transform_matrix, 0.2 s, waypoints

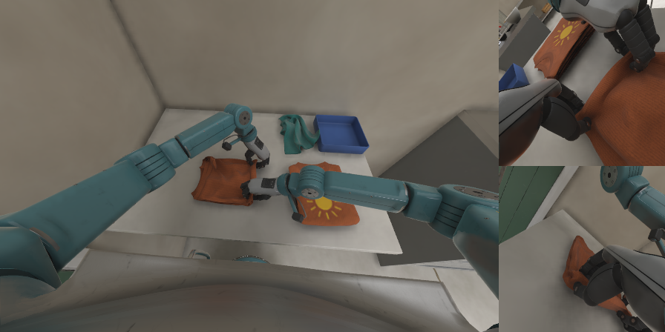R 355 13 859, 5 25 -97, 20 95 26, 6, tips 16 43 119, 20 63 123, 4 65 123. L 496 20 859, 4 23 -97, 17 96 24, 7, tips 16 -40 120, 20 -60 122, 4 -64 123. Base. Head 5 56. Camera 121 6 1403, 56 4 -83, 8 -100 0
right matrix: -0.979 0.196 0.050 0.355 0.202 0.946 0.255 0.013 0.002 0.260 -0.966 0.859; gripper: 0.006; thumb: 0.016 0.043 0.119; index: 0.020 0.063 0.123; middle: 0.004 0.065 0.123
left matrix: -0.985 0.168 0.041 0.496 0.172 0.957 0.232 0.020 0.000 0.235 -0.972 0.859; gripper: 0.007; thumb: 0.016 -0.040 0.120; index: 0.020 -0.060 0.122; middle: 0.004 -0.064 0.123
base: 0.000 0.000 0.000
head: 0.080 0.980

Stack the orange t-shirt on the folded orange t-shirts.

right matrix: -0.979 0.194 0.057 0.355 0.202 0.938 0.280 0.015 0.001 0.286 -0.958 0.859; gripper: 0.000; thumb: 0.017 0.052 0.116; index: 0.020 0.052 0.120; middle: 0.004 0.060 0.122
left matrix: -0.985 0.166 0.046 0.497 0.172 0.951 0.257 0.022 -0.001 0.261 -0.965 0.859; gripper: 0.000; thumb: 0.017 -0.052 0.116; index: 0.020 -0.051 0.120; middle: 0.004 -0.059 0.122
head: 0.079 0.980
